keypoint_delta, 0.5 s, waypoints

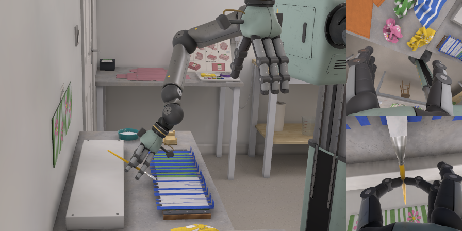R -128 644 1601, -60 78 -15, 15 -7 -99, 2, tips 0 -12 129, 23 78 145, 0 7 130, -23 77 145. L 171 193 972, 0 100 0, -40 0 92, 126, tips 0 76 145, 23 -74 147, 0 -74 147, -23 -74 147. Base. Camera 720, 1 27 96, 100 -3 0

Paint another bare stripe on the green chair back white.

R556478515501500496499501505t500509494i500501500m500487491 L500499500 B500500500
